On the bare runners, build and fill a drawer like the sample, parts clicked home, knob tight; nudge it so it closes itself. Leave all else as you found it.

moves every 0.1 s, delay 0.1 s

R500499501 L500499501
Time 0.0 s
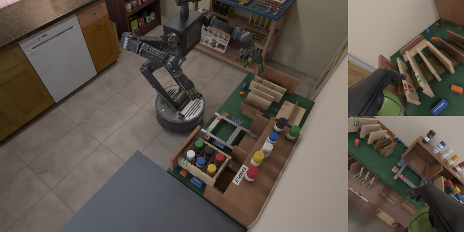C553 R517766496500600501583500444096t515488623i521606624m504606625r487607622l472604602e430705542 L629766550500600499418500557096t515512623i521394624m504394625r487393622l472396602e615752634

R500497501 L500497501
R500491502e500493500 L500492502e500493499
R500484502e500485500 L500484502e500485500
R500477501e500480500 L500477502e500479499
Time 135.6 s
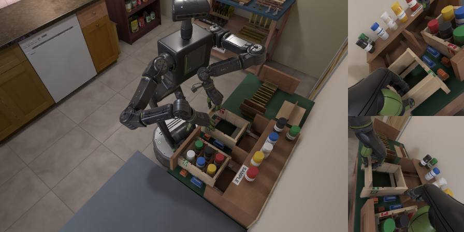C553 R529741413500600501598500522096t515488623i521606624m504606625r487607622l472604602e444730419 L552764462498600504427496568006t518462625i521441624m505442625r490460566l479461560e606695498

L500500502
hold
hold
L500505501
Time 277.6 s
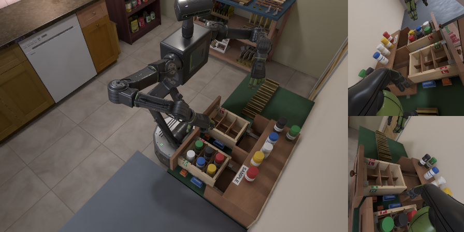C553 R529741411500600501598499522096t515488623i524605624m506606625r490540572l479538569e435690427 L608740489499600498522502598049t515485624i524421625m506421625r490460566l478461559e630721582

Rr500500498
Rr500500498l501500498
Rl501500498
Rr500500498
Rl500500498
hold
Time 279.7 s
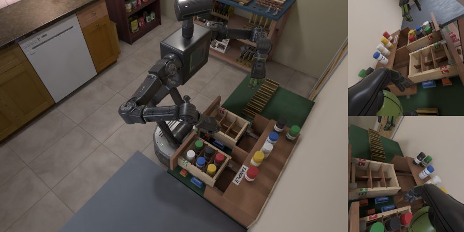C553 R539739406501600502599499517074t515501624i524590625m506591625r490540567l478539560e449722416 L608740489499600498522502598049t515485624i524421625m506421625r490460566l478461559e630721582

R534492484499505501500t500510501i500495501m500495500r500501498l501500498e552526484
R543490480499506500500t500501500i500501500m501500500r500501500l501500500
R546490478499506500500i500502500m500501500
R545491478499506501500r500500501l500500501
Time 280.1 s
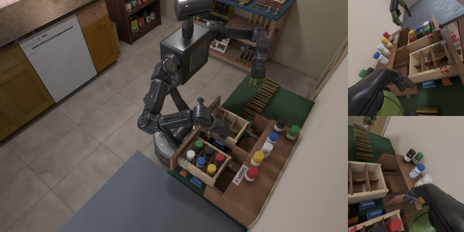C553 R556736397500600501600500509069t515505625i524589626m506589625r490541566l479539559e473730410 L608740489499600498522502598049t515485624i524421625m506421625r490460566l478461559e630721582

R544491477499507500500m500501500
R544491477499507500500
R544491477499507500500
R544491477499507500500
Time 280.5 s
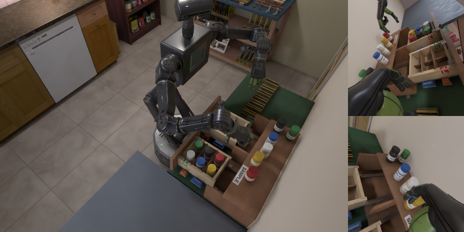C553 R575733387499600501600501498072t515503624i524590626m506590625r490540566l479539560e495726409 L608740489499600498522502598049t515485624i524421625m506421625r490460566l478461559e630720582

R543491477499506499500
R541494477499506499500
R537498479499506499500
R527505485498505499500
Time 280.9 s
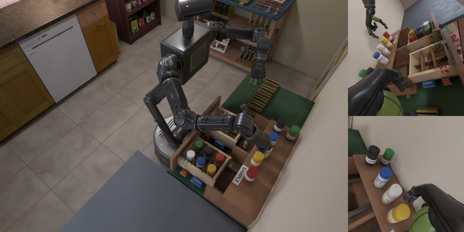C553 R593730377499600502599501490072t515503624i524590626m506590625r490540566l479539560e514717412 L608740489499600498522502598049t515485624i524421625m506421625r490460566l478461559e630720582

R512512493
R501512498
R497506499
R498501499500500500500
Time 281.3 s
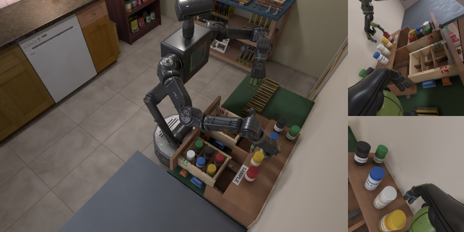C553 R596734375500600500599500487072t515503624i524590626m506590625r490540566l479539560e516718413 L608740489499600498522502598049t515485624i524421625m506421625r490460566l478461559e630720582

hold
hold
R499499502
hold
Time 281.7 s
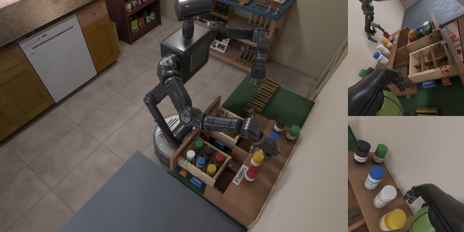C553 R597735375499600500599501488072t515503624i524590626m506590625r490540566l479539560e516718413 L608740489499600498522502598049t515485624i524421625m506421625r490460566l478461559e630720582

hold
hold
hold
R499499500
hold
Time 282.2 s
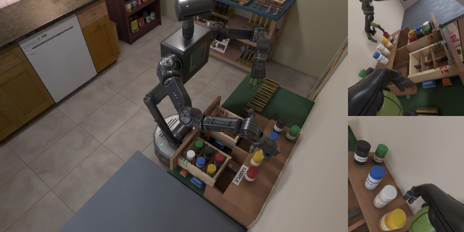C553 R596735374499600500599501487072t515503624i524590626m506590625r490540566l479539560e516718413 L608740489499600498522502598049t515485624i524421625m506421625r490460566l478461559e630720582

hold
hold
R498502501500500499500t500505500i500496500m500495500
R498506501
R499511501500501499500i500496500m500495500
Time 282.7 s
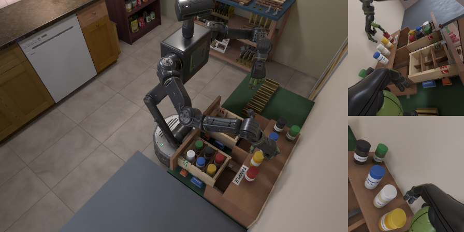C553 R596736374500600500599500487065t515507624i524587626m506587625r490540566l479539560e515719412 L608740489499600498522502598049t515485624i524421625m506421625r490460566l478461559e630720582

R500514501t500504500i500496500m500495500
R499513501t500504500i500496500m500495500
R499509501t500504500i500496500m500495500
R499504502t500504500i500495500m500495500
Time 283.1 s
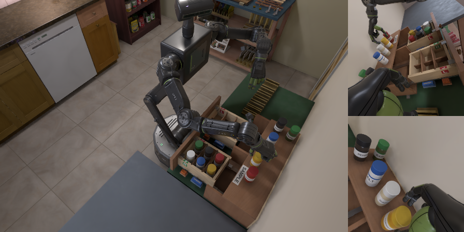C553 R596742374501600500599499487056t515511624i524583626m506581625r490540566l479539560e514722413 L608740489499600498522502598049t515485624i524421625m506421625r490460566l478461559e630720582

Rt500504500i500495500m500495500
Rt500504500i500495500m500495500
Rt500504500i500495500m500495500
Rt500504500i500495500m500495500
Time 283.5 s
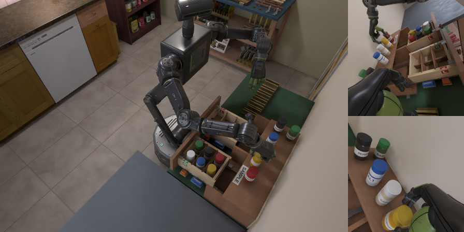C553 R596742374501600500599499487045t515515624i524577626m506575625r490540566l479539560e514723413 L608740489499600498522502598049t515485624i524421625m506421625r490460566l478461559e630720582

Rt500504500i500495500m500495500
Rt500504500i500494500m500495500
Rt500501500i500494500m500499500
Rt500499500i500494500
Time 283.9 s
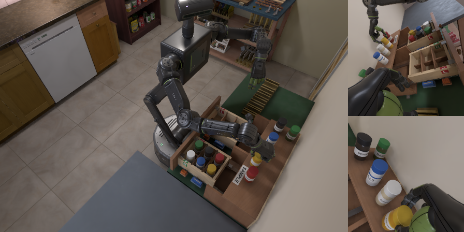C553 R596742374501600500599499487038t515518625i524571626m506571626r490540566l479539560e514723413 L608740489499600498522502598049t515485624i524421625m506421625r490460566l478461559e630720582

Rt500504499i500498499m500497499
Rt501513498i499496499m500494498r500500498l500500498
Rt501515498m500494498r500500497
Rt501515498i499494499m500493498l501500497
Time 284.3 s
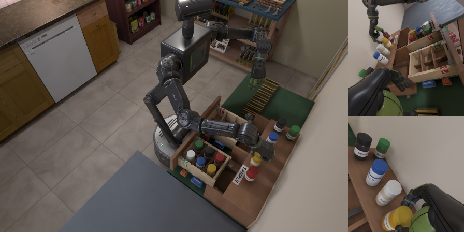C553 R596742374501600500599499487036t515519624i524570626m506570625r490540565l479539558e514723413 L608740489499600498522502598049t515485624i524421625m506421625r490460566l478461559e630720582

R499497501t501515497i499493498r500500497
R499492501r500500497l501501497
R499485503
R495482515499504500500r500500497l500500498
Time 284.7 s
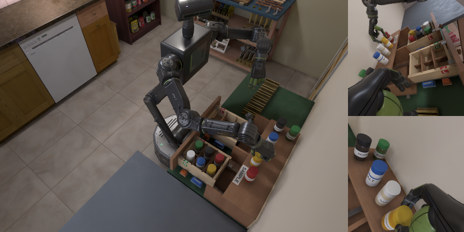C553 R596740375501600501599500487036t516519624i524570625m506571625r490540561l479540555e514721412 L608740489499600498522502598049t515485624i524421625m506421625r490460566l478461559e630720582

R491482529499508500500l500500498
R487487541500511500500t500516497i499492498m499491497r500501497l500500498
R486492547500512500500t500518496i499491498m499490497l500501498e479513497
R486498549500513500500t501520496i499490498m500489497r500501498l500501498
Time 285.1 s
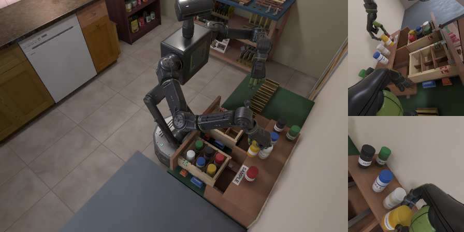C553 R591734390501600499596499473035t515519624i524570625m506570625r490541558l479540553e506726411 L608740489499600498522502598049t515485624i524421625m506421625r490460566l478461559e630721582

R487502549501514500500r500501498
R487507549501513500500
R487511548501513500500l500501499
R487515547501513501500r499501499
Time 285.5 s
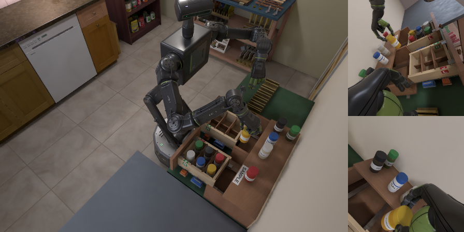C553 R586737411501600499589498454035t515519624i524569625m507570626r490542557l478541551e501732411 L608740489499600498522502598049t515485624i524421625m506421625r490460566l478461559e630721582

R488518545501512501500
R489521540500511500500
R491521533500509500500e501509504
R494519520e496501500
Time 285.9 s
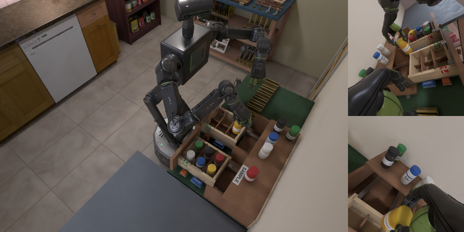C553 R581746428501600499580498440035t515519624i524569625m507570626r490542556l478542551e502738414 L608740489499600498522502598049t515485624i524421625m506421625r490460566l478461559e630720582

R497516506e493501499
R499509500e495501499
hold
hold
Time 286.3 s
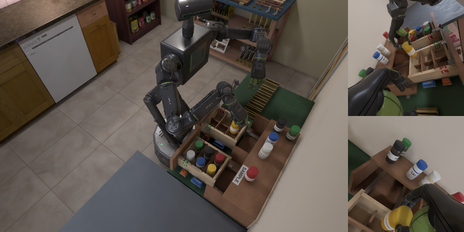C553 R581751429501600500580499440035t515519624i524569625m507570626r490542556l478542551e500738413 L608740489499600498522502598049t515485624i524421625m506421625r490460566l478461559e630721582

hold
R499505501500501501500
R499512502
R499520502500500501500
R499525501
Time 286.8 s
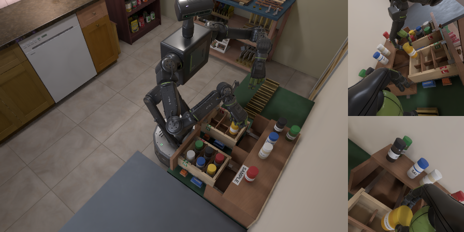C553 R581755429500600500579500439035t515519624i524569625m507570626r490542556l478542551e499740414 L608740489499600498522502598049t515485624i524421625m506421625r490460566l478461559e630721582

R499527500
R499527501
R499524501
R499520501
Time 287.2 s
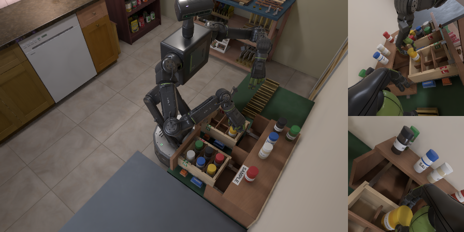C553 R580767429499600500579501439035t515519624i524569625m507570626r490542556l478542551e495745416 L608740489499600498522502598049t515485624i524421625m506421625r490460566l478461559e630721582

R499513501
R500508501
R499504500
hold
